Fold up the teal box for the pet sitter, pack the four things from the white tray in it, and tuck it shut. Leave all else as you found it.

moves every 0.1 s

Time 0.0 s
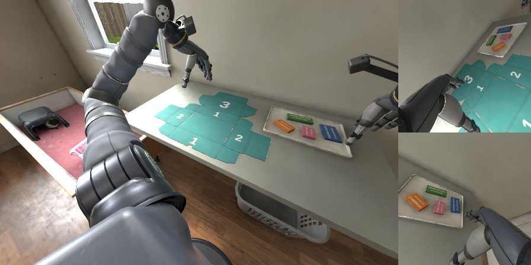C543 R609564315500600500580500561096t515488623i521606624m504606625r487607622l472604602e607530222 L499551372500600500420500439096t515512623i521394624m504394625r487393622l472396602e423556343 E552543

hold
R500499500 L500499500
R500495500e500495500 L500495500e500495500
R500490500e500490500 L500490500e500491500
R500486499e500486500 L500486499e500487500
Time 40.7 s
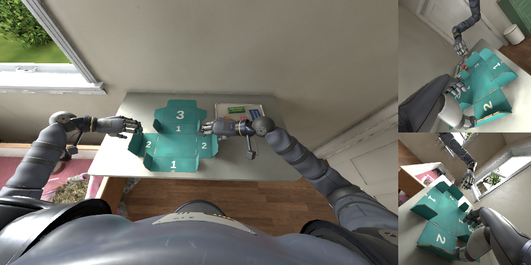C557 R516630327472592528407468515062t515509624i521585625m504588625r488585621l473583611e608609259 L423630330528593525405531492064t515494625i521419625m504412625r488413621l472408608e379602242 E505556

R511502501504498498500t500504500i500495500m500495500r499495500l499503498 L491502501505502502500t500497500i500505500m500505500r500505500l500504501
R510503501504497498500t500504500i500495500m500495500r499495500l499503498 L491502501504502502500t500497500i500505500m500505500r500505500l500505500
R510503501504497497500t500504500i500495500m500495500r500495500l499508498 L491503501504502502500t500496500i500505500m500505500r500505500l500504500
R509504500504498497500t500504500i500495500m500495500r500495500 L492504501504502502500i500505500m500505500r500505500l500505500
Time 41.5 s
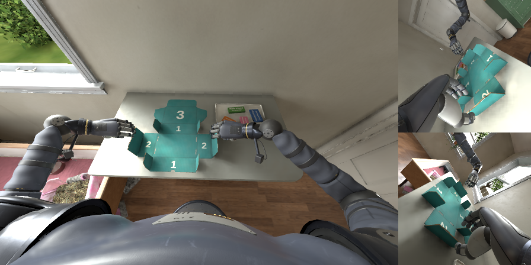C557 R524633328476590537404472505042t515518624i521574625m504576625r487573621l472590609e613606255 L416633331526590535404527501045t515486625i521430625m504423625r488424621l472420609e379603241 E505556

R501512500502499499500t500504500i500495500m500495500r500496500 L500512501502501501500t500495500i500504500m500505500r500505500l500505500
R499514500t500504500i500495500m500495500r500496500 L502514500t500495500i500505500m500505500r500505500l500505500
R497515500t500504500i500495500m500495500r500496500 L503515499t500495500i500505500m500505500r500505500l500505500
R496515500t500504500i500495500m500495500r500496500 L504515500t500495500i500505500m500505500r500505500l500505500
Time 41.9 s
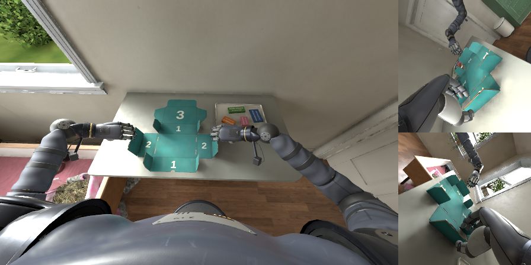C557 R524639328476589538404473503030t515523624i521567625m504569625r487567621l472590609e612607254 L417639331525590537403526503032t515480625i521436625m504430625r488431621l472427609e381605240 E505556

R495515500t500504500i500495500m500495500r500496500 L505515500t500494500i500505500m500505500r500505500l500505500
R495516500t500504500i500495500m500495500r500496500 L504515500t500494500i500505500m500505500r500505500l500505500
R496515499t500504500i500495500m500495500r500496500 L504515500t500494500i500505500m500505500r500505500l500505500
R496514499t500504500i500495500m500495500r500496500 L504514500t500494500i500505500m500505500r500505500l500505500
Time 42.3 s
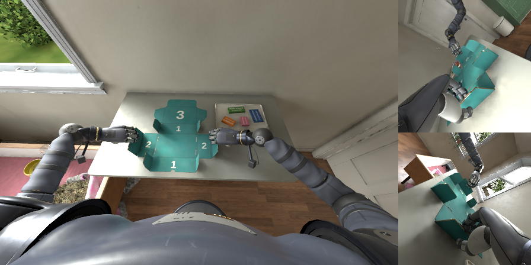C557 R522645328476589538404473503020t515527624i521562625m504564625r488563621l472590609e610610253 L418645331525590537403526503020t515474625i521442625m504436625r488437621l472432609e384608240 E505556

R497513500t500504500i500495500m500495500r500496500 L504512499t500494500i500505500m500505500r500505500l500505500
R497511500t500504500i500495500m500495500r500496500 L503511499t500494500i500505500m500505500r500505500l500505500
R497510500t500504500i500495500m500495500r500496500 L502511500t500494500i500504500m500505500r500505500l500505500
R497509500t500504500i500494500m500495500r500495500 L502509500t500494500m500505500r500505500l500505500
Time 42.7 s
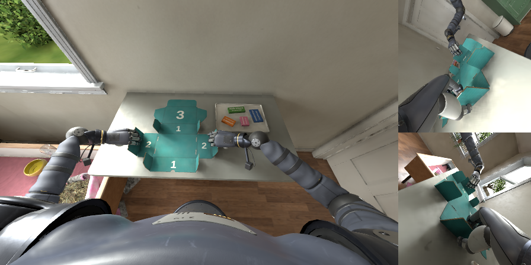C557 R520651328476589538404473503008t515532624i521555626m504557625r488558621l472590609e608612253 L420651331525590537403526503006t515466625i521448626m504443625r488444622l472440609e385610240 E505556

R498508500t500504500m500495500r500495500 L502507500t500494500m500505500r500505500l501506500
Rt500504500m500495500r500495500 L502504500t500499500m500505500l501506500
R500501500t500504500r500496500 Lt501486495i499509497m500502498r500506500l500508500
Rt500506498i500494498m500499499r500494500 Lt503473487i498516492m500505496l500506500
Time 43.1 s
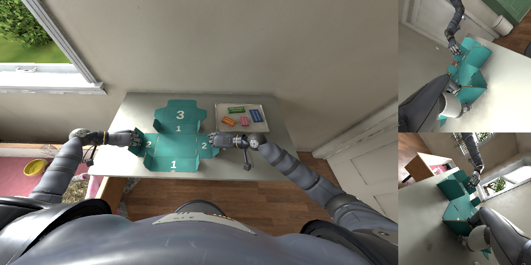C557 R520653328476589538404473503001t515536625i521552626m504552626r488552622l472590609e607613253 L421653331525590537403526503000t515464625i521449626m504448625r488449622l472447610e386610240 E505556

Rt502520492i499487495m500496497r500495500l500499500 L500500500t505463480i498521489m500507495r501505498
Rt504532484i498480491m500492495 Lr501507497
R499499500500500499500t505535481i497479489m500492495r501494497l500498501 L501499500i494521490r501507496l501502499
R498498500i497478489m501491495r501493497l500498501 L502498500500500501500
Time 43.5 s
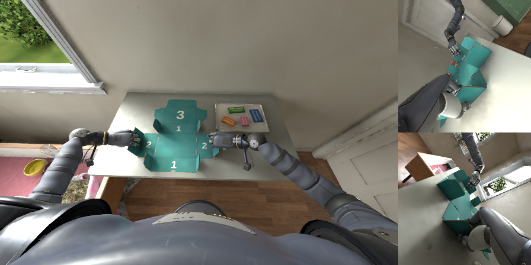C557 R520653328477589538404474503000t515538624i521550625m504550624r487550622l472589609e607613253 L421653331525590537403526503000t515461624i521450625m504449623r487450622l472450610e386610240 E505556

R496495500500500497500m501492496 L503495500500500504500i498522489
R495492500499500494500i497479490l501499500 L505492500500500506500
R493487499499500491500r502493497l501501500 L507487500500500508500e489489499
R491483500500500489500 L508484499501499511500m501504498r502507497
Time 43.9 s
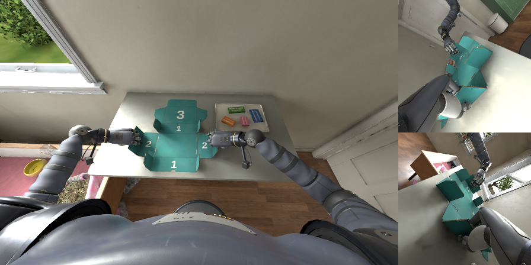C557 R519651328483591538402480503000t515537624i521548625m504549624r487548622l472587610e606612257 L422651331519591537402519504000t515462624i521451625m504450623r487450622l472451609e383607240 E505556

R488482500500500487500 L511483499501499513500
R486482500499500486500t505536481i497482491m501494497 L514483499501500513500
R485483500499501487500 L515483500500500513500
R484485500500501487500 L516485500500500513500
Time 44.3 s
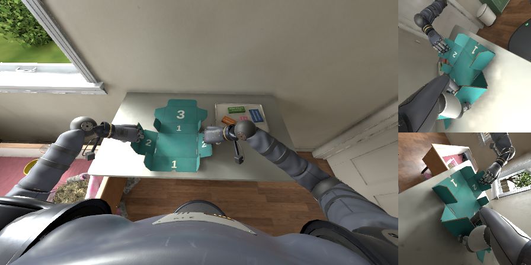C557 R515643328501593537400501502000t515536624i522548625m505549624r487549623l472587610e599612267 L425643331500593538400499504000t515463624i520451625m505450623r487450622l472450609e379602244 E505556

R485487501500500489500r502492496 L515488499501499511500
R487489501500500491500 L513490499501499509500
R492494500500501494500 L509494500i498520490m500503499r502508496l500502499
R496497500 L504498500500500501500
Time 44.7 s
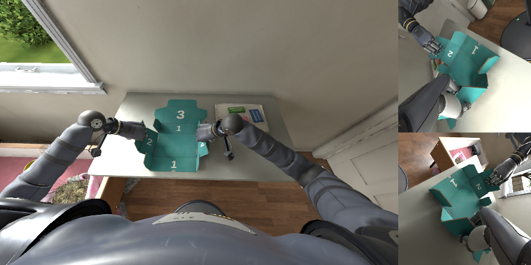C557 R510639329517591538402517503000t515537624i522548625m505550624r488549623l472587610e592611276 L431638331485591538402483503000t515462624i521451625m505450623r487450622l472451609e378600248 E505556

hold
hold
hold
R507504499500500504500t504528488i498486494m500495498r501493497 L493503500500499497500t503472487i498516492m500502499r501506497
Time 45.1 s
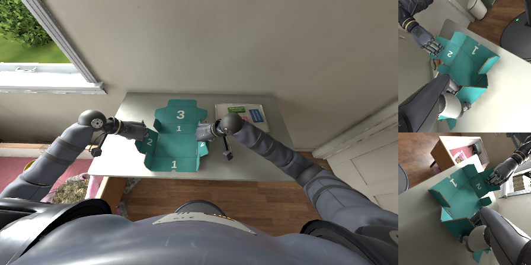C557 R510638329517591537402517503000t515537624i522548625m505550624r488549623l472587610e591610276 L431638331485591538402483503000t515462624i522451625m504449624r487450622l471451609e378600249 E505556

R514509499500500507500t501510497i499495498m500498499r500498499l500501500 L486508500500500494500t501490497i499505498m500501500r500502499l500501500
R517513499500501509500t500499500i501500500m500501500r500501500 L484512500500500491500t500501500i500499500m500499500r500499500l500499500
R516512499500501510500t500498500i503502501m500502500r500503500l500502499 L485512500500499490500t500502500i501498500m500498500r500498500l500498500
R513504500500500510500t500498499i501504501m500504500r500504500l500503499 L488504500500500490500t500503500i501497500m500496500r500496500l500496500
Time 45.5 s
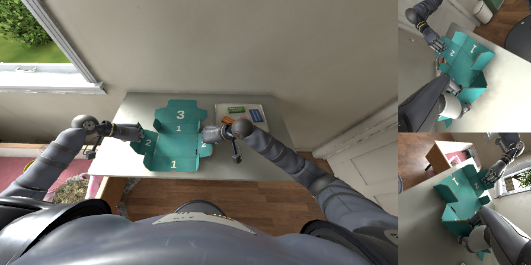C557 R515642328507593537400507503000t515534624i521549625m505550625r488550623l472588610e600611267 L425642331495593537400493503000t515464625i521449626m504449624r487450622l472451609e378600243 E505556

R509491500500500509500t500497499i500504500m500505500r500505500l500504499 L491492500500500491500t500503500i500496500m500495500r500495500l500495500
R504477498501500506500t500489499i500518499m500513500r501515500l500510496 L495480501500500495500t500510500i500485500m500487501r500485500l499482501
R500467495502500502500t500481500i500525500m500514500r501518500l501510496 L499472502499500499500t500516500i499481500m500484501r500483500l499478501
R495464487505501501500t500485501m499517501r500514500l500508496 L503466506498500500500t500512500i500483500m500485501r501487499l500483500
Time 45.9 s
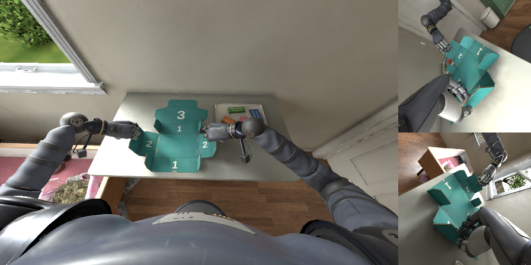C557 R517636328497592539400495503016t515527624i521558627m505560625r488560623l472595607e604609265 L423637331505593537400504503017t515471625i521439626m504439624r487439622l471439610e376598243 E505556

R490467479508501502500t500494501r499509499l500506497 L506465511496500499500m500490501r501490499l501491499
R485479470512502503500t500502501i500503500r499506499l499503499e497512483 L512471518492501498500r500494500l502495499
R481492465514502503500t500503500l500500501e493520472 L517480524490501497500
R480503464515502504500m500501500l500497502e492523463 L520491529488501496500
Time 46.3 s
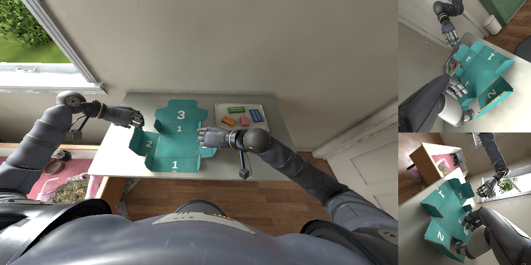C557 R511624316495584554401491505040t515519625i521575626m504573626r488574622l472602603e604613258 L428623339507596527400507504039t515480625i521426626m504426626r487426622l473424609e376595258 E505556

R481509465515502504500l501496502e491523454 L521502531487501496500
R483515466515502504500l500495502e491520446 L520510531488501497500
R486519468515501504500l500495502e493515440 L518516529489501497500
R488524470515501504500l500495502e494509437 L515521525490501497500
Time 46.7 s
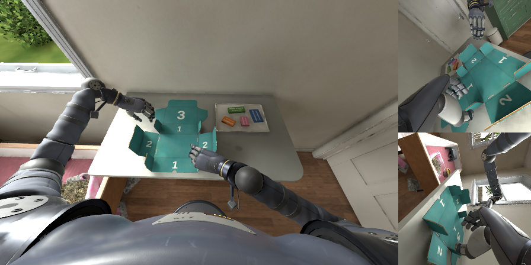C557 R503630301492569571401484504040t515519624i521575626m504574626r488575622l472596606e600622235 L437627351513599507401513504039t515480625i521426626m504426626r487426622l473423609e388599278 E505556

R491526474515502504500l500495502e493502437 L511522521491501497500
R494525479512502503500l500494502e492498447 L506520516494501498500
R496520485509501501500l500494502 L503516511496500499500
R498511492505500500500l500494501 L502509505
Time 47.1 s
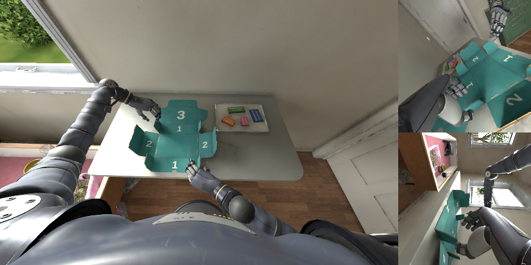C557 R500639293491556582402479504040t515519624i521575626m504574626r488575622l472590608e596622213 L440635358516599497401516504039t515480625i521426626m504426626r487426622l473423609e397600288 E505556

R500504498l500495500
Rl500494500 L500500500
R501500501500500500500l500495500 L499500500500500500500
R500500500l500493500
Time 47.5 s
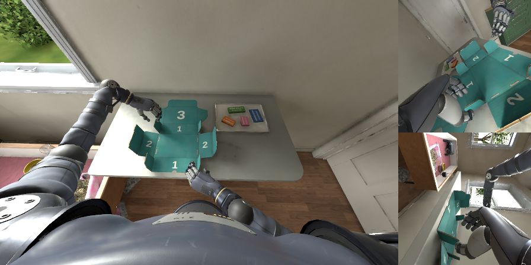C557 R500640292491554584402479503040t515519624i521575626m504574626r488575622l472582609e596621211 L440637358516599496401516503039t515480625i521426626m504426626r487426622l473423609e398600288 E505556

L500499500
hold
hold
R501506510t500505500i500494500m500495500r500495500l500494500 L502508499500500499500t500493500i500506500m500505500r500506500l500506500
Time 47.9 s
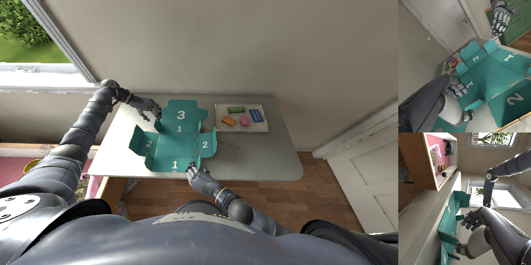C557 R500640292491554584402479503040t515519624i521575626m504574626r488575622l472577609e596621211 L440636358516599496401516503039t515480625i521426626m504426626r487426622l473423609e398600288 E505556

R501512519 L504516498500500498500
R501514523i500494500m500495500r500495500l501494500 L505519498500500498500t500494500i500506500m500506500r500506500l500506500
R500514522t500504500i500494500m500494500r500495500l501495500 L504517499500499498500t500495500i500507500m500506500r500506500l500505500
R500512518t500504500i500494500m500495500r500495500l500495500 L503515499t500495500i500506500m500506500r500506500l500505500
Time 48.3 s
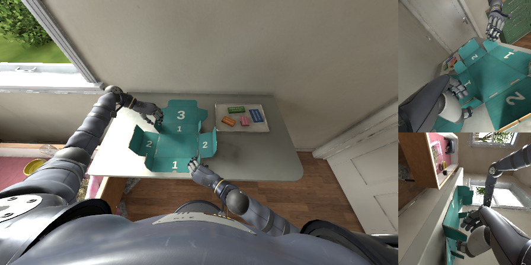C557 R500646301491554584402479503028t515524624i521567626m504568626r488569622l473570609e595623218 L442644358519598496402519502025t515473625i521433626m504433626r487433622l473430609e399603287 E505556

R500509513t500504500i500494500m500494500r500495500l500495500 L503511498500500499500t500495500i500507500m500506500r500506500l500505500
R501505507t500505500i500494500m500494500r500495500l500495500 L502506499t500495500i500507500m500506500r500506500l500504500
Rt500505500i500494500m500494500r500495500l500495500 Lt500495500i500507500m500506500r500506500l500504500
Rt500505500i500494500m500494500r500495500l500495500 Lt500495500i500507500m500506500r500506500l500504500
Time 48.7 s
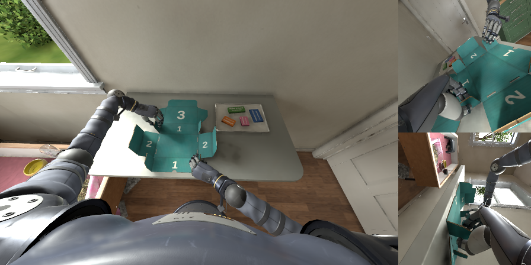C557 R500649305491554584402479503015t515530625i521560626m504560626r488562622l472563609e595624221 L443647357520598496402520502011t515467625i521442626m504441626r487441622l473436609e400604286 E505556

Rt500505500i500493500m500494500r500495500l500495500 Lt500495500i500507500m500506500r500506500l500504500
Rt499505500i500493500m500494500r500495500l500495500 Lt500495499m500506499r500506499l500504500
Rt499505500m500494500r500495500l500495500 Lt500494500i499504499m500505500l500504500
Rt500505500i499496499r500495500l500495500 Lt500493498i499506498m500502499r500507500l499508500
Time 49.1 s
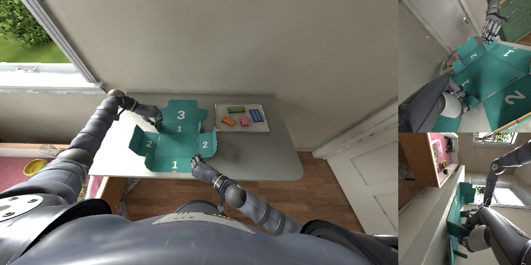C557 R500649305491554584402479503002t515535625i522553626m504553626r488556622l472557609e595624221 L443647357520598496402520502001t515463625i521448626m504447626r487447622l473441609e400604287 E505556

Rt500505500r500495500 Lt502479491i498513494m500504497l500510500
Rt501514495i499490496m500496497r500492500l500494500 Lt504467483i498520491m500508495r501505498l500508500
R500499501499499500500t503527488i498483493m500493495 L500500499501500500500t505463480i498521490m501508495r502508496
R499497504493499500500t505536479i498477489m501489493r501493497 L500499497506500500500m501508496
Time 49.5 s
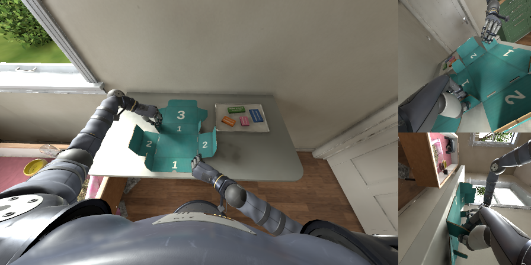C557 R500649305490554584402479503000t515537625i521551626m504551625r487550622l472552609e596624222 L443647357520598496402520503000t515461624i520449626m504449624r487449623l473450609e400604286 E505556

R499494507486500499500t505536480i496479490m501491495r501494497 L501497494511500501500
R500494509482500499500t504537480i494479490m500490496r501494497 L501497492513499501500
R499494509481500499500i496478489 L501498491514499501500
R499495509482500499500 L501498491514500500500
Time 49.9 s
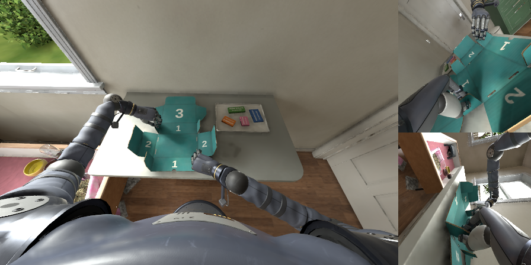C557 R500647308491573568402481507000t515537624i521549625m503549625r487548622l472549609e599622239 L443646355518597515402518506000t515461624i521449626m505449625r486449623l473451609e395607277 E505556

R499495509482500499500 L501498491514500500500
R499496510481500499500 L501499491514500501500
R499496511481499500500 L502499491514499501500i497522489r502509496
R499497512481499500500 L502500491514499500500
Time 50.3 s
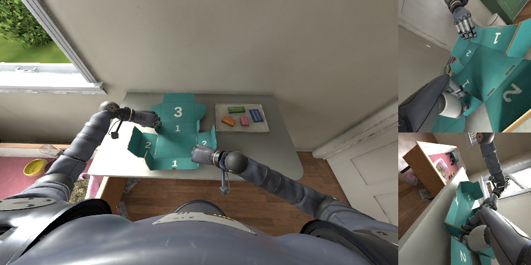C557 R500646311492588546402485510000t515537624i522548625m503549625r487548622l472549609e599618254 L443645352517592535401514509000t516461624i521449626m505449625r486450623l473451609e390608266 E505556

R499498512482500500500 L502500491514500500500
R499499512482500500500 L501500491514500500500t504465481r503510495
R499500512481500500500 L501501491514499500500
R498501512481500500500 L502502491514499501500
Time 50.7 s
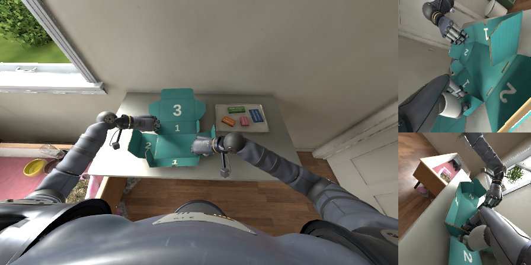C557 R500646315492597521401489512000t515537624i522548625m503548625r487548622l472549609e596614267 L443645349515583553401512510000t516461624i521449626m505449625r487450623l473451609e388610255 E505556

R499502511481499499500 L502503491514500501500
R499503511481499500500 L502503491514500500500
R499504511482500500500 L502503492514499500500
R499503506489500500500 L502502495509499500500
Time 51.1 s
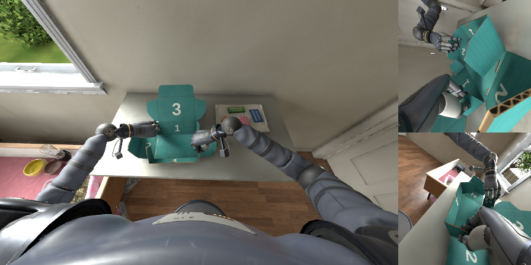C557 R500646318493600497401493513000t515537624i522548625m503548625r487548621l472549609e592611276 L444645347514573567401508512000t516461624i521450626m505449625r487450623l473451609e388612244 E505556

R499502502
L501501499
Lt503465481i497521490m500507496r502510494
Rt504538479i497480490m502493496
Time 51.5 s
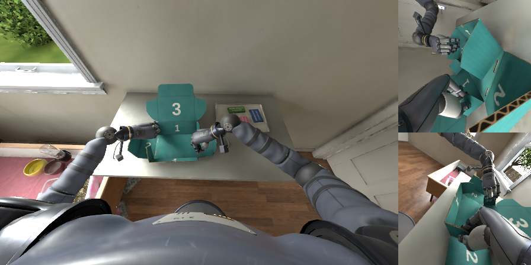C557 R500646318493599491401494513000t515537624i522549625m503548625r487548621l472549609e591610276 L444645346513569571401507511000t516461624i521450626m505449625r487450623l473451609e388612243 E505556

R499502501499500500500t504537482i497481491m502493497 Lt503467483i497519491m500506497
R498504504496497500500t503534484i497483492m501494497 L498504494500497499500t502470486i498518492m500505498
R498506508493494499500t502531486i498484493m500495498 L496507490500495500500t502472487i497516493m500504498
R498507509491496499500t502530486i498485493m500496498 L497509489t502474488i498515493
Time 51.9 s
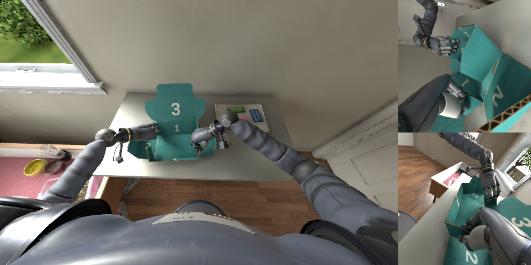C557 R499647320494599486400495508000t515537625i522549625m503549625r487548622l472549609e588609280 L442646344510569572401507508000t515462624i521450626m504449625r486450622l473451609e388612240 E505556

R498508508490499499500t502529487i498486494m501496498 L499511490499500501500t502475489i498514494m500503498r503509495
R499509508493500499500t502528488i498487494 L501514489499501502500t502475489i496512494m500502499r502507496
R500510507497501498500t502527489 L501515489498501502500t504475490i498512495
R499510506i502488495m501496498 L501516489498501502500t506476490r502507497
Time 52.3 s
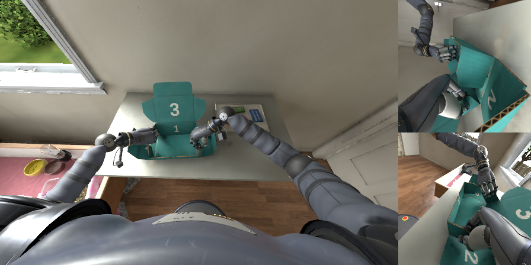C557 R499649323496597476400497507000t514536625i518548625m504549625r487548622l472549609e584609283 L442648341509568573400504508000t511462624i522449626m504449625r487451621l473451609e387612237 E505556

R500511506500501498500 L500517490498501503500
R500512505t502526489i502489496m500497499 L500519492498501502500t509477491r502506497l500501500
R500513504500500498500 L501520494499499502500t510477491m501502499
R500511503 L503521496501493502500t510477491r501505497
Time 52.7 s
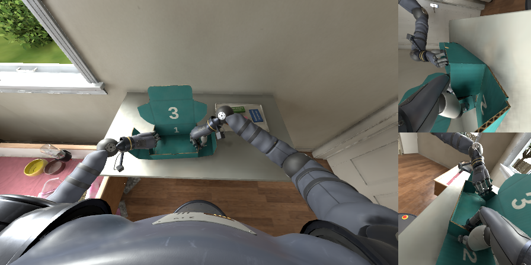C557 R499650325497597476400499508000t515536625i522548625m504549625r487548622l472549609e582608285 L443651338506567574400500508000t511462624i522449626m504449625r488451621l472451609e388612234 E505556

L506521498504487501500t510477491
L507518500506485500500e535522475
L507518501506485500500t505477491i497514494m500504498r500501499l501501499e541523475
L504518501504490500500e528515483
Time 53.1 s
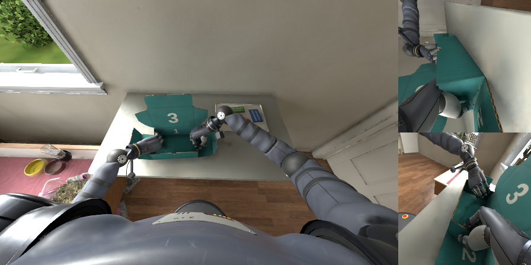C557 R499651326497597476400499508000t515537624i523549625m504549626r487548622l472549609e581608285 L445654337490560579401500488000t513462624i522449626m504449624r488450621l472451610e400620224 E505556

Le510505492
Rm501496498l501499500
hold
hold
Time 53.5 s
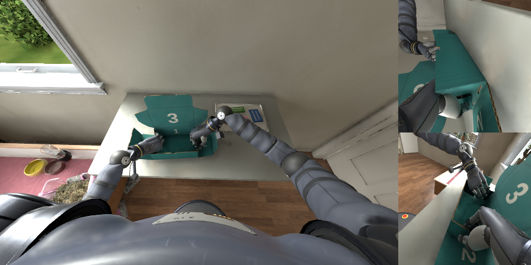C557 R499651326498597476400499508000t515537624i523549625m504550626r487548622l473549609e581608285 L445654337487561578401500484000t511461624i519449626m504449624r487450621l471450609e404622223 E505556

R501507499502500504500t500519493i497490496m500497498r501496498
R501506499504501509500t500507498i499497499m500499499r500499499
R501500499504501508500t500499500i500501500m500501500r500501500l500501500
R501492499503500506500t500498500i500502501m500502500r500502500
